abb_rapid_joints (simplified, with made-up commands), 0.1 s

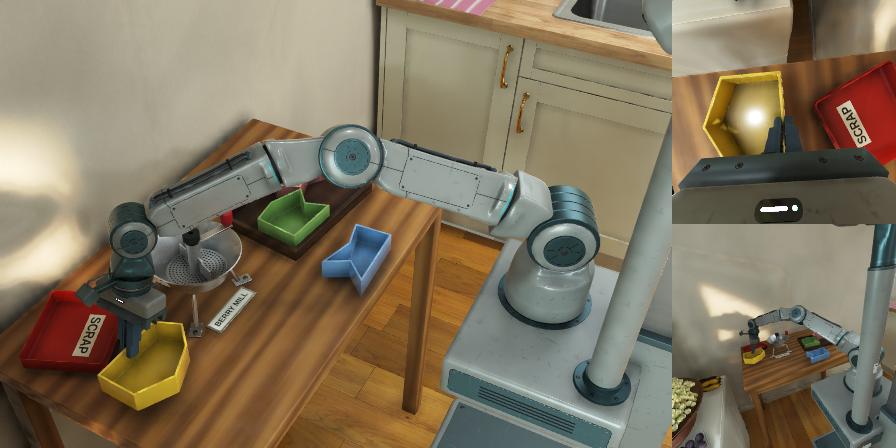R joints -21 65 37 49 -24 62 137, 636 453 79, 3 27 -96, 100 -5 1, 4. Torso joints 516. Base. Camera -60 1025 1051, 36 -67 -65, -88 -47 0
MoveAbsJ [-20.8,64.9,36.5,49.1,-23.8,61.8,137.3], v10, fine, tool0;
g_MoveTo 3.5;
Set_torso [515.8];
Set_base [0.0,0.0,0.0];

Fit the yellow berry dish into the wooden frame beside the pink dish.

MoveAbsJ [-20.4,61.8,38.7,47.3,-24.9,67.9,130.4], v400, fine, tool0;
g_MoveTo 0.0;
